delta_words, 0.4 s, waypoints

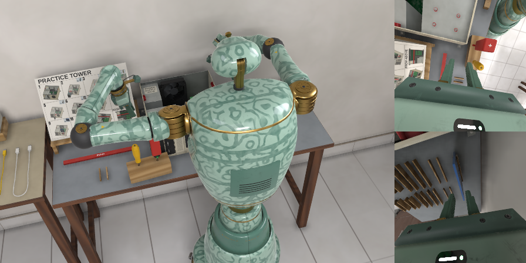R 105 1281 1677, 24 97 6, -22 0 97, 25. L -341 1157 1298, 24 97 5, 22 0 -97, 28. Base. Camera 2238, -4 70 71, 100 6 0

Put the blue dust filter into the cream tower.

R right 14 down 44 away 8 cw 4 tipright 1 L right 0
